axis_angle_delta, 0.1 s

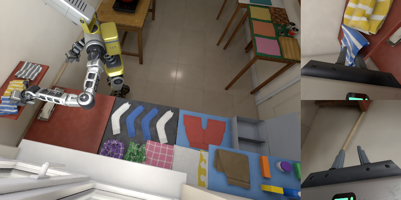R 372 -131 898, 72 0 -69, 63 43 65, 39. L 587 371 1149, 86 -13 -50, -49 8 -87, 25. Base. Camera -104 948 1980, -13 -42 -90, -97 26 2

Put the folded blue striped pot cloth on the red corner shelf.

right position: 0.0 0.0 0.0
left position: -1.5 0.2 1.0; rotation: -0.35 -0.91 -0.20 0.1
base: 0.0 0.0 0.0
